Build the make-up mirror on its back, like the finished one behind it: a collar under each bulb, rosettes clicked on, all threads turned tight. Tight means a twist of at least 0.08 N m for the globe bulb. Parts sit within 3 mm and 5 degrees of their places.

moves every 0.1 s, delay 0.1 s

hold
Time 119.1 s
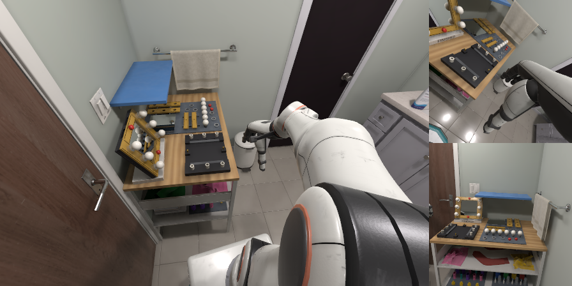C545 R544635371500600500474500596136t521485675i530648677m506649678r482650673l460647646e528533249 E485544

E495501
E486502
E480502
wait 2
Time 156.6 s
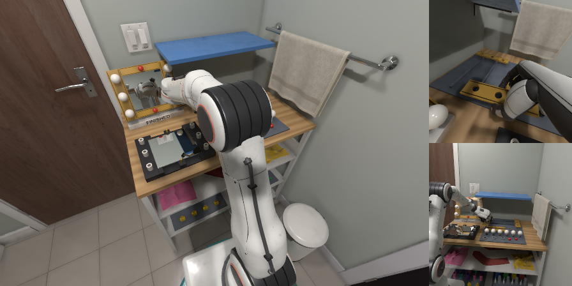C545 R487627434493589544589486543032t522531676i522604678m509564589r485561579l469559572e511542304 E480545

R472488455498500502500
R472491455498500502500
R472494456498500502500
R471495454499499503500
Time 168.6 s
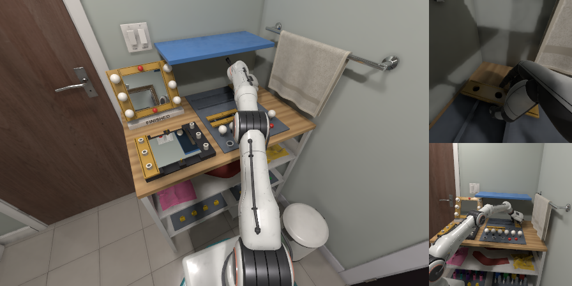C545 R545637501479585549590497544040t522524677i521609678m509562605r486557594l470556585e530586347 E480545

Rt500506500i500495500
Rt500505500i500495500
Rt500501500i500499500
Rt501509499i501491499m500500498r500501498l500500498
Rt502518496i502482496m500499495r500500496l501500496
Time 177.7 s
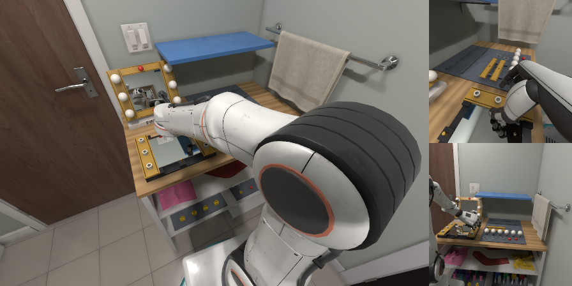C545 R485625394478585548589498545045t521519677i522611678m509561601r486558587l469556579e528532269 E480545

Rt500501500r500500503
Rm500500501r500500503l500500502
Rr500500503l501500502
Rt500499500i500502500m500500501
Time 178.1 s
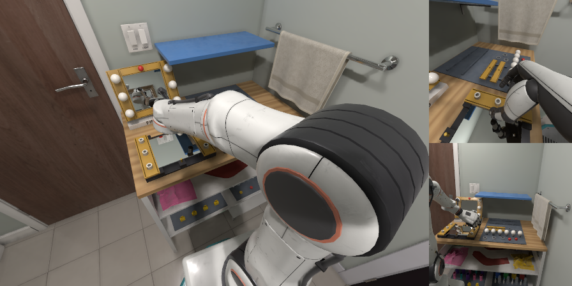C545 R485623394478585548589498545045t521521677i522612678m509562605r486557591l469556583e528532268 E480545

Rt500492501i502511502m499501516
Rt500479502i506524502m498513545
Rt500470499i509525500m499553565r500500501l500499501
Rt500475497i509521497m501582551
Rt500485497i506513497m502559524
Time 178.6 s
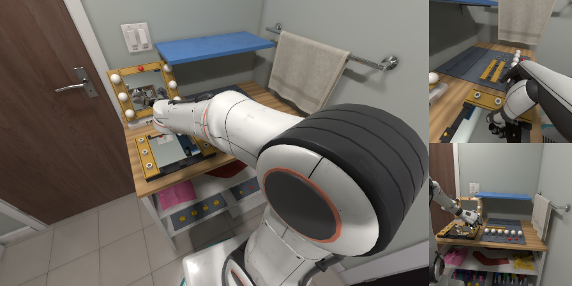C545 R485623394478585548589498545101t521495678i529638679m507595667r486557593l470556584e528532268 E480545

Rm502532502
Rm501513499
hold
hold
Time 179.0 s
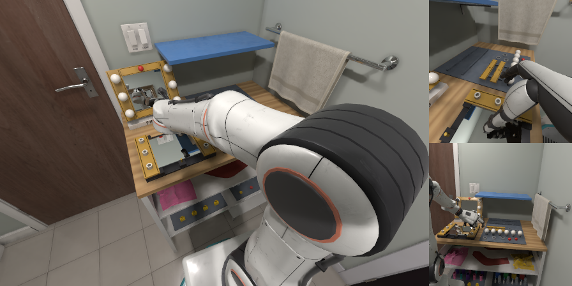C545 R485623394478585548589498545136t521484675i533648677m509647678r486557593l470556585e528532268 E480545

R502497506498496499500t500505501i500491501m500491500
R505495512496491498500t500511501i500486501m500487500
R507494517495488496500t500513501i500487500m500487500
R509494519494486495500t500513500i500489500m500488500
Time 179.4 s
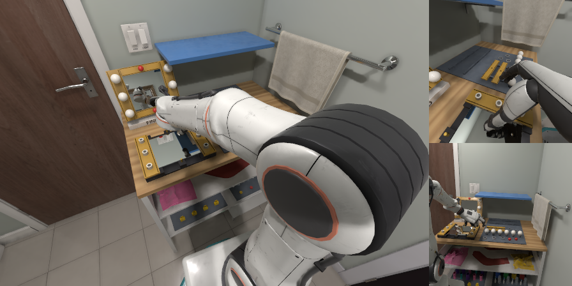C545 R486622396477587544586498551128t521490676i533639678m509640678r486557593l470556585e528532268 E480545

R510494520494484495500t500512500i500488500m500487500
R511494520494484495500t500512500i500487500m500488500
R510495519495485495500t500512500i500488500m500488500
R510496519496485495500t500511500i500488500m500488500
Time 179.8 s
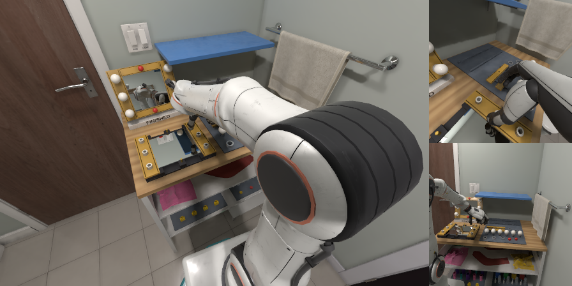C545 R489620404475592529572497570095t521507677i533623678m509624678r486557593l470556585e528532271 E480545

R510497518497485495500t500510500i500488500m500488500
R510497517498486495500t500510500i500488500m500488500
R510499516498486495500t500510500i500488500m500488500
R510499516498486495500t500510500i500495500m500490500
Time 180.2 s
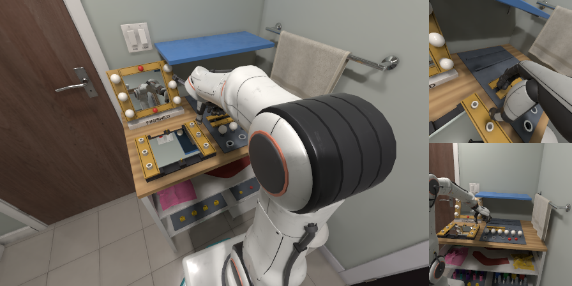C545 R494619413478596517551497586062t521522677i533605678m509606678r486557593l470556585e526533277 E480545

R510499516499487496500t500510500i500495500m500495500
R510500515499487496500t500501500i500498500m500499500
R510501514499487496500t501507499i500492499m500495499r500500498l501500498
R509501514499487496500t500503500i500499500m500499500r500500501l501500500
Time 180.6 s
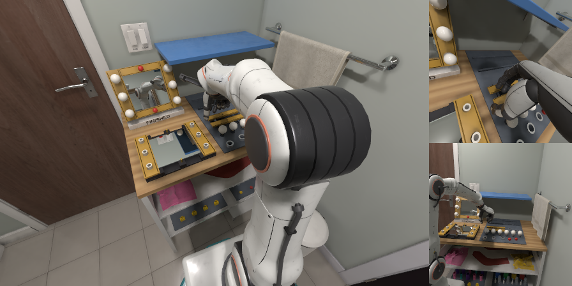C545 R498620419482598509532497595047t521530677i533599678m509599678r486557593l470556585e526534284 E480545

R509502513500487496500t500507499i500498499m500498499r499500500l500500499
R509502513500487496500t501514497i499495499m500495498r500501496l500501497
R509502513500487496500t500500501i500502501m500501501r500500501l500500501
R510503513500487497500t499495501r500500502
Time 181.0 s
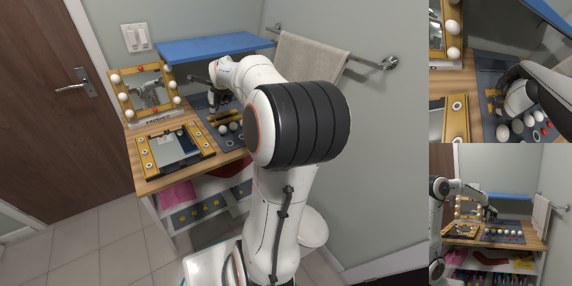C545 R502621425487599504512497599030t522542675i533593677m509594676r486558591l470556582e526535291 E480545

R510504512500487497500l500500502
R510504512501486497500t500497500
R510504511501486497500
R510504511501486497500l501499500
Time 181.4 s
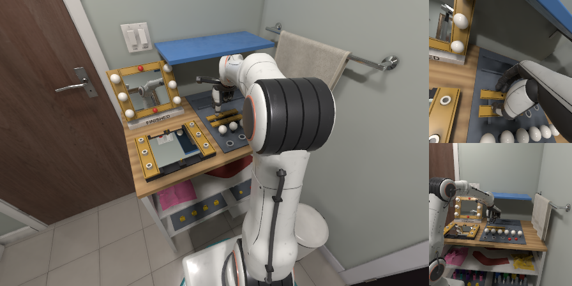C545 R506623430491600502494497600042t521535676i533598679m509598678r486557594l469556584e527537296 E480545

R510505511502486497500
R509507510502486497500
R508507508502487498500
R506506506501488499500
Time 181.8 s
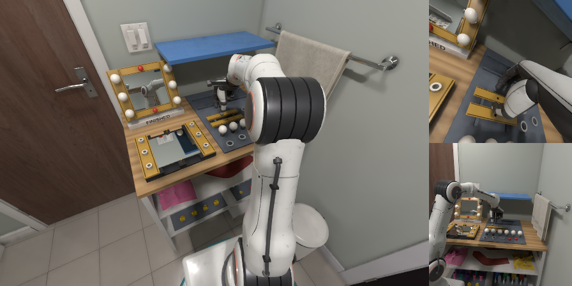C545 R511626436497600502469497595042t521535676i533598679m509598678r486557594l470555584e529541304 E480545

R505505504501491499500
R503504502501493499500
R502503501501495500500
R501501500501497500500
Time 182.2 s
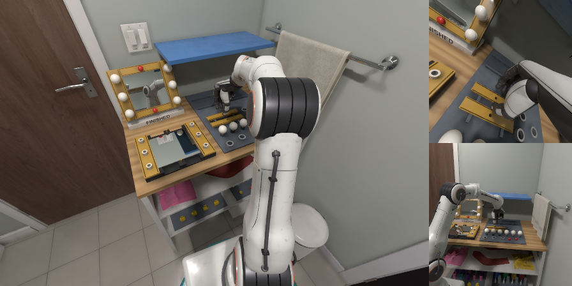C545 R513629438498600503457496590042t521535676i533598679m509598678r486557594l470555584e531542308 E480545

R501500499
hold
R500499499500500500500
R500499499
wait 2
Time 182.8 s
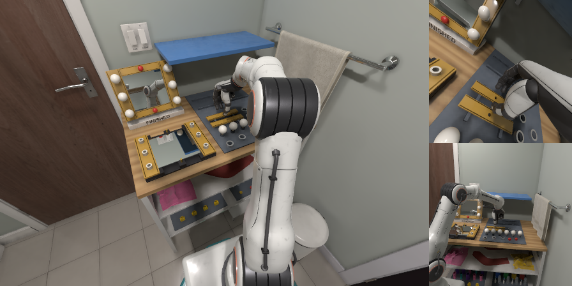C545 R513629438498600504455496589042t521535676i533598679m509598678r486557594l470555584e531542308 E480545

R501507503
R501514506500501500500
R501516505
R500511501
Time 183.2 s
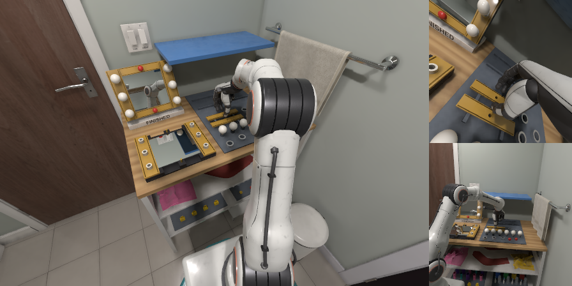C545 R513634440498600503456496590042t521535676i533598679m509598678r486557594l470555584e531544311 E480545

R500508499
R500507499
R500504500
hold
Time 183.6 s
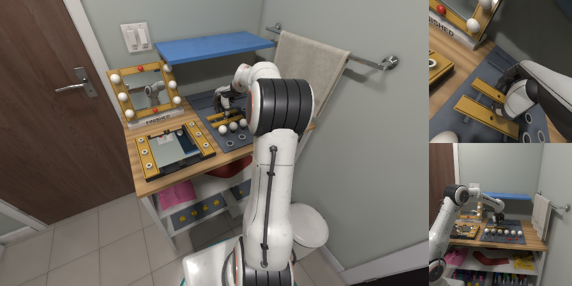C545 R513637440498600503456496590042t521535676i533598679m509598678r486557594l470555584e531545312 E480545

hold
Rt500502501i500495500m500497500
Rt500504501i500493500m500495500
Rt500505500i500493500m500494500
Rt500507500i500495500m500494500
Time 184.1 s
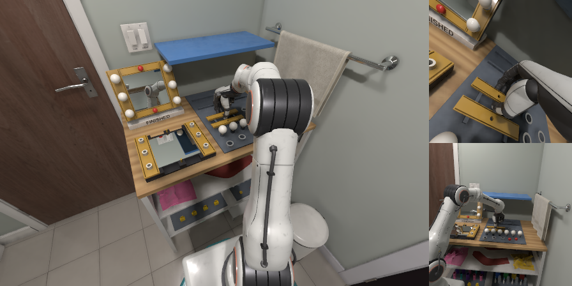C545 R513637440498600503456496590035t522537677i533593679m509594678r486557594l470555584e531545312 E480545

Rt500506499i500496499m500498499
Rt501515496i499492497m500495497r500500496l500501497
Rt502523493i499489496m499491496l501500496
R500495499t502519494i499490497m499492497r500500496l501501496
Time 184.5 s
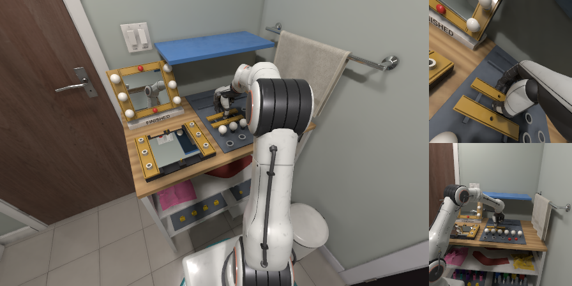C545 R513637440498600503456496590029t521541677i534590678m509591677r486557591l470556582e531545312 E480545

R499490499t502520494i498488497m499490497r500500496l501501496
R496487498t502521494r500500496
R492488497t502522494i498487496m500490496r500501496l500501497
R484487494m500490496r500501496l500501497
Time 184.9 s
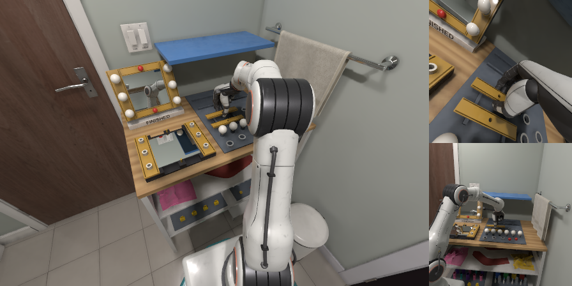C545 R512634440498600504456496590028t521541676i533590678m509591678r486557587l470557578e531544311 E480545

R476484491501500499500
R466483485t502521495i499489497m499491497r500501496l500501497
R459484480
R457487477499500500500t503519495i498490497m499492497r499501497l500501498
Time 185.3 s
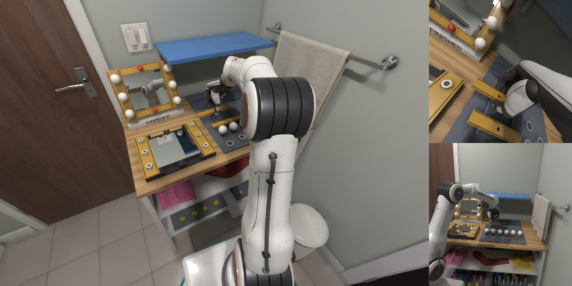C545 R497626434499600505456495590028t521541677i534590678m509591678r486558582l469558574e526540304 E480545

R456488476t502518495r499502498l500501498
R456489475t502517496i498491498m500493498
R456490474500499500500t502516496r500502499
R455494473m500494498
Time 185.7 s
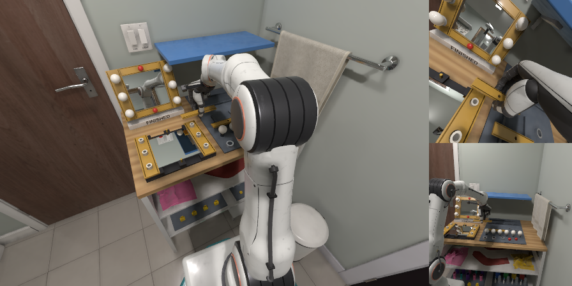C545 R478622424499600504456496590029t521541677i533590678m509591678r486560580l469559572e522537296 E480545

R456497473499499501500t502515496i499491497
R457501473499498501500t502514497i499492498
R459503473t502513497m500495498
R462505474500499501500
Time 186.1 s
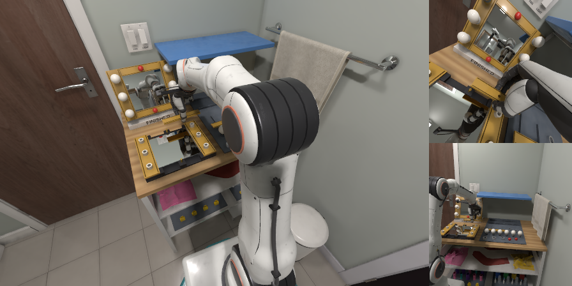C545 R461622413499600504454496589029t521540677i533590678m509591678r486561579l469559572e520536291 E480545

R468506478
R476508483t501512497i499493498
R484509488
R492507493
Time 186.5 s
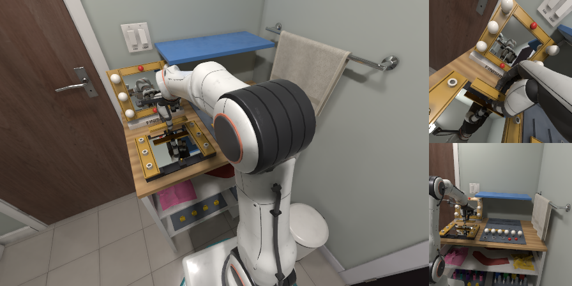C545 R448626405499600504454496589029t522540677i533590679m509591678r486561579l469559572e518535288 E480545

R497506497
R499503498
R500501499t501513497i499492498
hold
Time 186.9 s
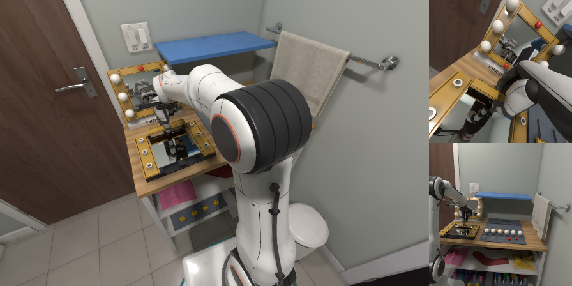C545 R446628404498600504454496589029t521540677i533590678m509591678r486561579l469559572e517536289 E480545

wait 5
R501498499
hold
hold
hold
R500499501497501499500
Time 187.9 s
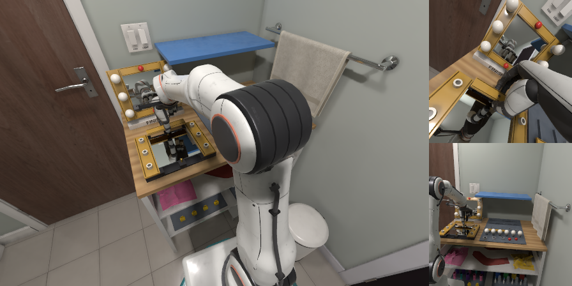C545 R446628404498600504454496589029t521540677i533590678m509591678r486561579l469559572e517536289 E480545

R499500502494501497500
R499502502492501497500
R499503502491501497500
R500502502493501497500
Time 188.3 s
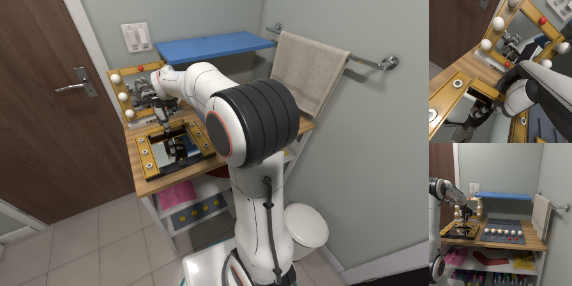C545 R445629404501600496455504589029t521540677i533590678m509591678r486561579l469559572e514537293 E480545

R500501501495500498500
R500500499
R501501499
R501502499
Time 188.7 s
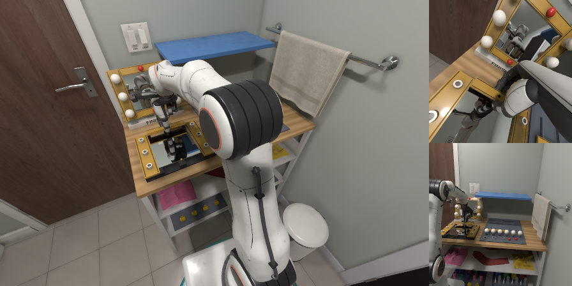C545 R445630404504599488456513589029t521540677i533590678m509591678r486561579l469559572e512539297 E480545

R501502499501500500500
R502502498504500502500
R503501496508500504500
R503501496509500505500
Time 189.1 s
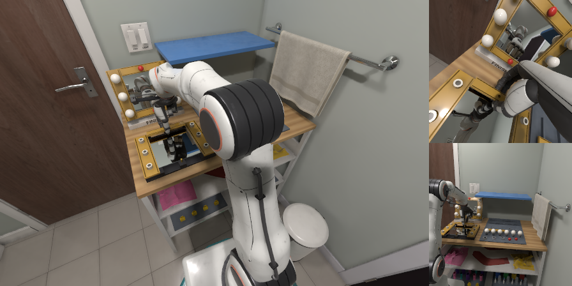C545 R445631404503600492455508589029t521540677i533590679m509591678r486561579l469559572e514538294 E480545

R502501497509500505500
hold
R501500499
hold
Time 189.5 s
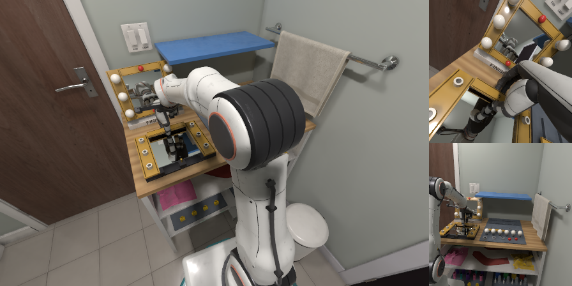C545 R446632404497600502455497589029t521540677i533590679m509591678r486561579l469559572e516536290 E480545

hold
hold
R501499499t501507499i500496499m500498499
Rt500501500i500499500m500499500
Rt500499500i500501500m500501500
